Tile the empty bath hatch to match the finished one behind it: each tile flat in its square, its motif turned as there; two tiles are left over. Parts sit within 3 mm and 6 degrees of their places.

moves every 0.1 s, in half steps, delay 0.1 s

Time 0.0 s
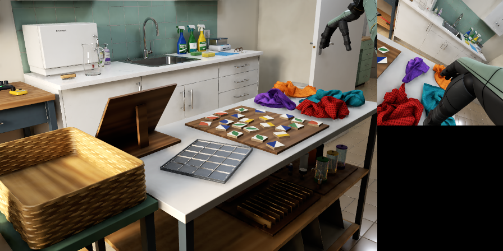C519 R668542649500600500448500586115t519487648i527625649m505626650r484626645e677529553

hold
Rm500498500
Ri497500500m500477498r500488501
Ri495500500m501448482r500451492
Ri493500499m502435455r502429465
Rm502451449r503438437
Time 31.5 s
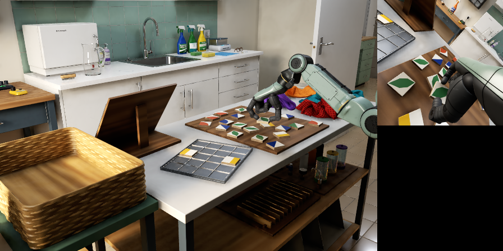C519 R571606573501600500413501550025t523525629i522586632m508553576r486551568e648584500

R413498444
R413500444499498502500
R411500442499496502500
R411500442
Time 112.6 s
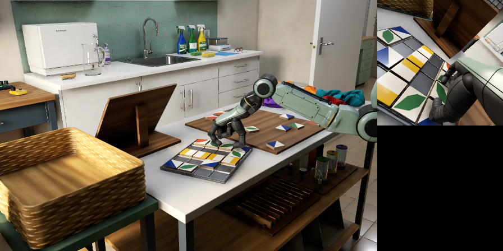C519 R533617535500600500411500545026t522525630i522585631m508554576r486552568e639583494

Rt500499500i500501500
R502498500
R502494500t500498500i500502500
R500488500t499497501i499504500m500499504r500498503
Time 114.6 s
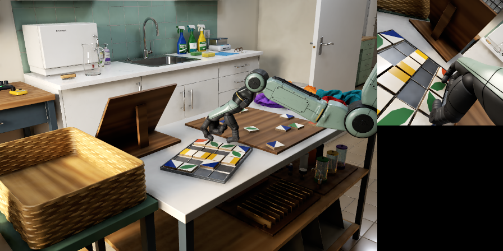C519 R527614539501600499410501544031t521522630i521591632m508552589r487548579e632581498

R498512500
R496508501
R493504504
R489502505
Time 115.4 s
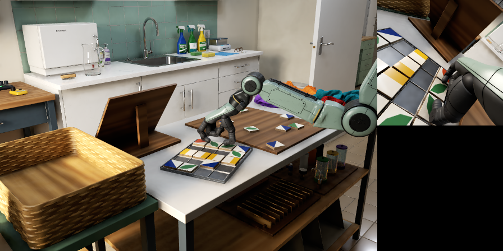C519 R524616541501600499410501544031t521522630i521591632m508552589r487548579e630580499

R500472500
R500466500
R500470500
R500478500
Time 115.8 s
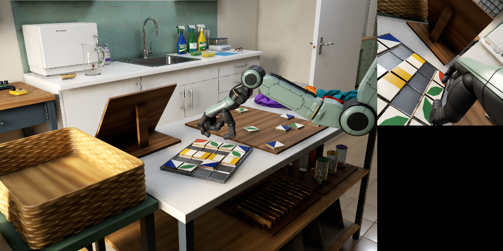C519 R524610541500600499410501544031t521522630i521591632m508552589r487548579e628580500

R500488500
hold
hold
R500482500
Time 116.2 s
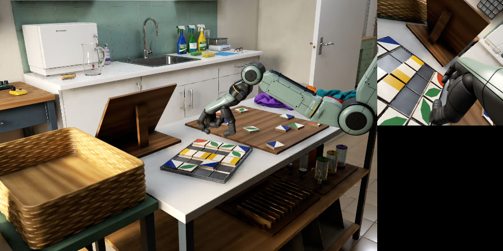C519 R524608541501600499410501544031t521522630i521591632m508552589r487548579e627579500

R505464505
R527460526500504500500
R552466549500508500500
R570482563500510498500
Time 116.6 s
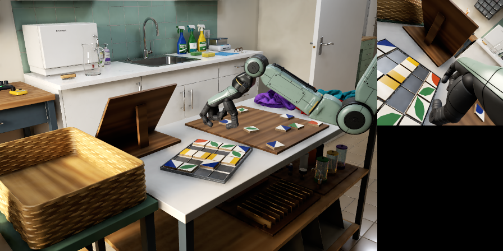C519 R528601545500600500411500546031t521522630i521591632m508552589r487548579e627579501

R575498568500512498500
R575506570500512500500
R575508570502510500500
R575508570501510498500
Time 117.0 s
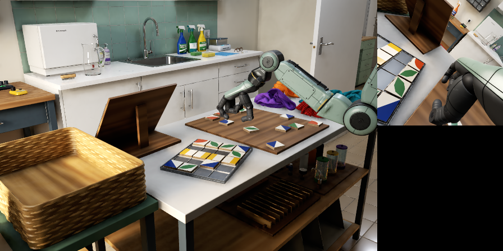C519 R545600560500600499416501554031t521522630i521591632m508552589r487548579e635581503

R576506572500512498500
R576508572500512500500
R575508570502510500500
R575506570502510500500
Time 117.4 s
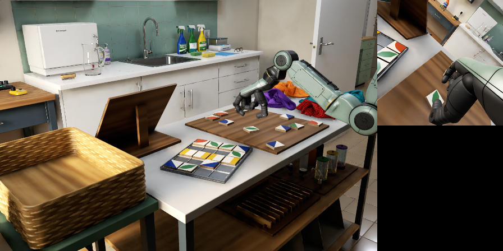C519 R562602575500600499420500560031t521522630i521591632m508552589r487548579e641582505

R575506570502512500500
R577508569501512498500
R577508569500510498500
R575506570500510500500
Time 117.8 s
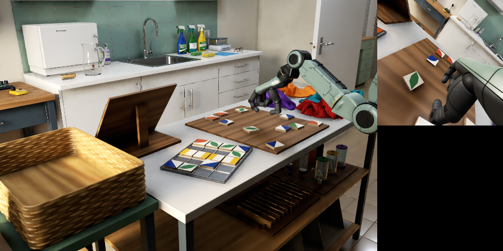C519 R580603591500600499426500567031t521522630i521591632m508552589r487548579e646582508

R573506570502512500500
R575506570501512498500
R575508568501510498500
R570512565502510500500
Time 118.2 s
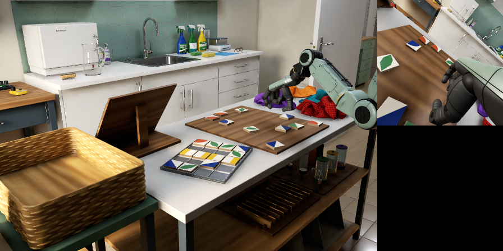C519 R597605607500600499431500573031t521522630i521591632m508552589r487548579e649581514

R562516558502510500500
R542524537
R519528518502504500500
R505518505
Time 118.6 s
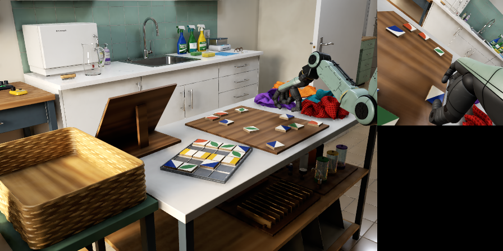C519 R608609617500600500435500576031t521522630i521591632m508552589r487548579e651580519

hold
hold
R500510500
R498520500500498500500
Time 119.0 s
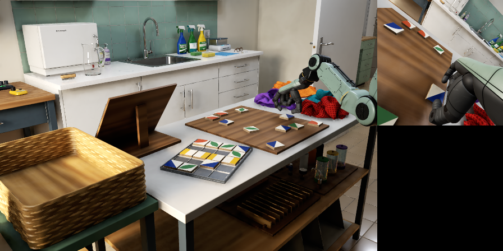C519 R609611618500600500436499577031t521522630i521591632m508552589r487548579e652580518

R498522499
R500520498
R500516500
R500510500
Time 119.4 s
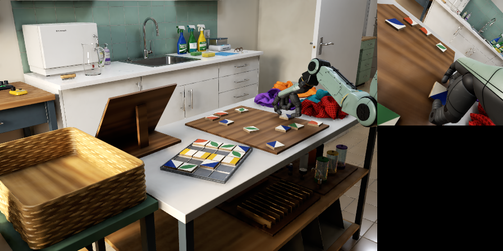C519 R608616617500600500435500576031t521522630i521591632m508552589r487548579e652580517

hold
R500502500
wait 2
Rt501502498i501498498
Rt501505498i501495498
Rt501505499
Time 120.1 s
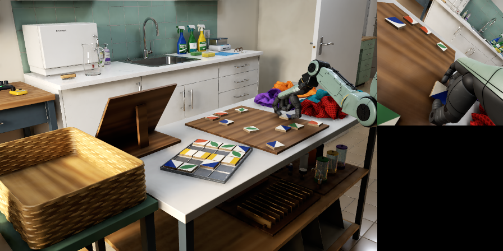C519 R608617618500600500435500576030t521522630i522591632m508552589r487548579e652580517

Ri500495500
Rt500498501i500495500
Rt500499501i500498500
Rt500502500i501497499m500500497r500500498
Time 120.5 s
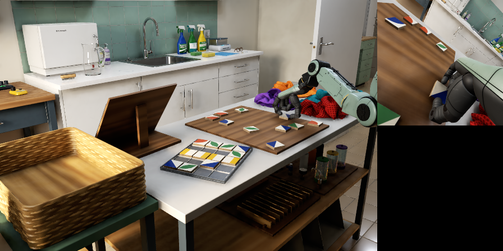C519 R608617618500600500435499576025t522524629i522585631m508552589r487548579e652580517

Rt500505499i501497498m500500496r500500496
R501498498t500503499i500499499
R500484498t500505498i500495499m500500496r500500496
R497464495500498500500t501506498i501494499m500500496r500500497
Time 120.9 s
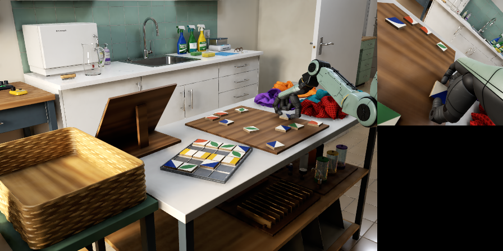C519 R609616617500600500435500576025t522525629i522586630m508552585r487548576e652581517

R483452475500486500500i501493499m500500496r500500497
R467452453500472500500t500506498i501492498m500500496r500501497
R457470435500466498500m500500496r500501497
R449490422498464499500r500501497
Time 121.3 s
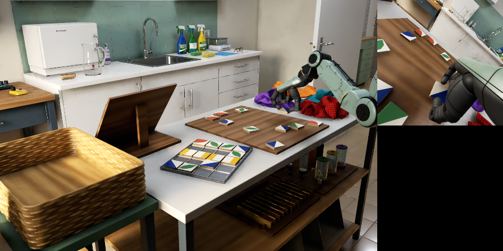C519 R605607612500600501428499569025t523525629i522586631m508552581r487549572e651580517

R446498419498464500500m500501497r500501497
R446500419498464500500
R446500417498462500500
R446500417498462500500m500501499r500502499
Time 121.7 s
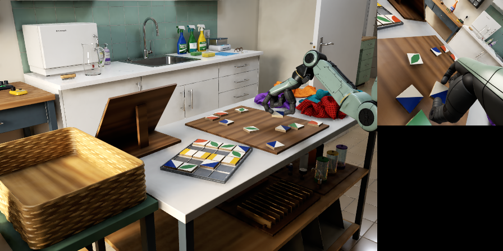C519 R592606592501600501410500544025t522525629i522586631m508553577r487550569e650582510

R446502417498464500500
R446500417499464502500
R446500417498462500500
R446500419498462500500
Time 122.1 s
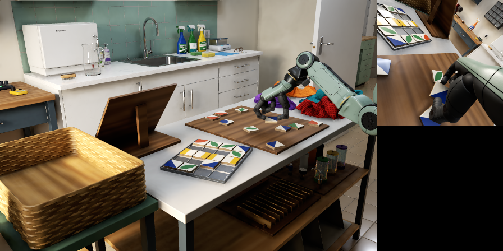C519 R580606574500600501401500517026t522525629i522586631m508554576r487552568e649583505

R446500419498464500500
R446500417498464500500
R446500417498464500500
R446500419499464502500
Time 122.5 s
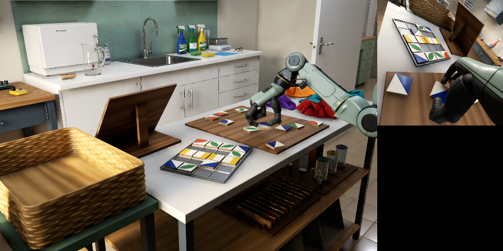C519 R568606555501600501401501489026t522525629i522586631m508554576r487552568e647583503

R446500419499462502500
R446500419498462500500
R446500419498464500500
R446500417496464501500
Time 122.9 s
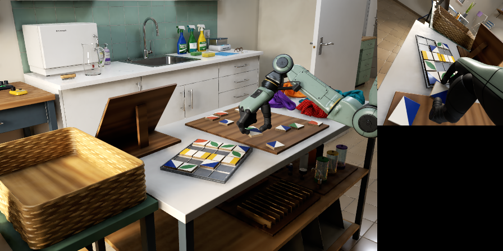C519 R556606537501600501408501461026t522525629i522586631m508554576r487552568e642583502

R446498417496464501500
R446500419498464500500
R446500419499464502500
R446498417499464502500
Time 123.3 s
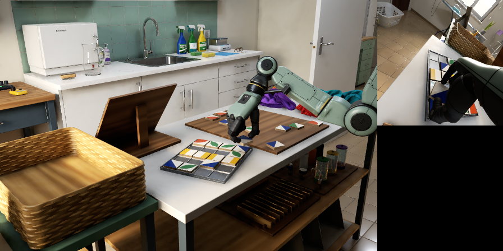C519 R544606519501600501422501437026t522525629i522586631m508554576r487552568e634581502

R446498417498464500500
R446502419498464500500
R450510424498464500500
R459520434499470502500
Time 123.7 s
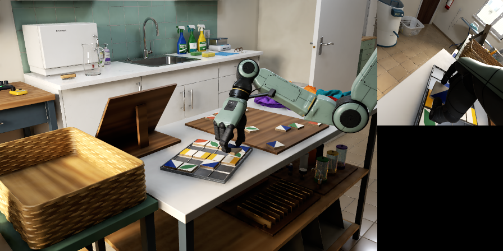C519 R533607501501600500443501418026t522525629i522586631m508554576r487552568e623578501

R473528459499480502500
R490532484
R497520497499498502500
hold
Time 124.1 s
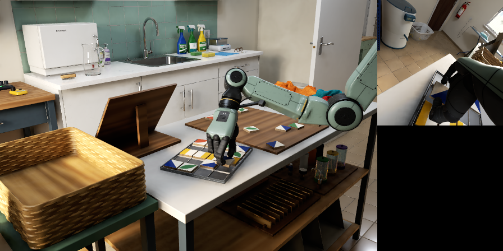C519 R528613494500600500453500411026t522525629i522586631m508554576r487552568e617575499

R500500500500500500500
hold
hold
R500506500
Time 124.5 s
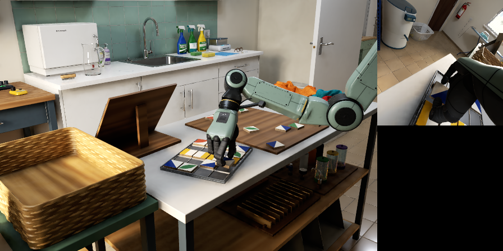C519 R528613493500600500454500411026t522525629i522586631m508554576r487552568e617575499

R500514500500498500500
R500516500
R500512500
R502508500
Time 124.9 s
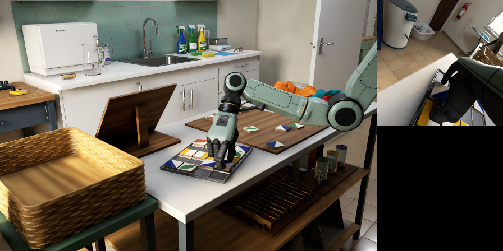C519 R527616493500600500455500411026t522525629i522586631m508554576r487552568e617575499

R502506501
hold
hold
hold
R500502500t500503499i501496498
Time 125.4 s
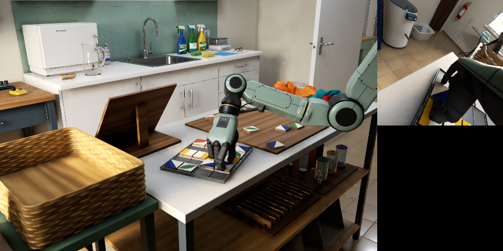C519 R528617494500600500454500411026t522525629i522586631m508554576r487552568e618576499

Rt501500500i500499500
R500500500t500499500i500501500
R500498500
R500494500t500498500i500502500
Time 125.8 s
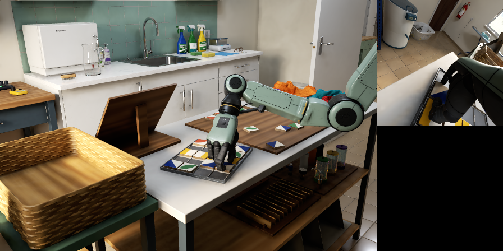C519 R528617494500600500454500411026t523525629i522586631m508554576r487552568e618576499

R500486500t499497501i499504499m500499504r500498504
R502474500i499504500m500498508r500497507
R507462504500502500500m500498509r500497508
R527458524500512500500m500500508r500499507
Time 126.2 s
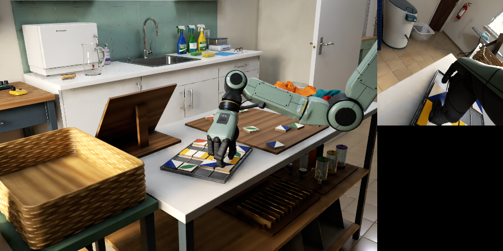C519 R528613494500600500454500411030t522522630i522590631m508552582r487549573e617575499

R550462543500522500500m500500506r500499505
R568476555500528500500
R575492561500530498500m500500502r500500502
R578500563500530498500
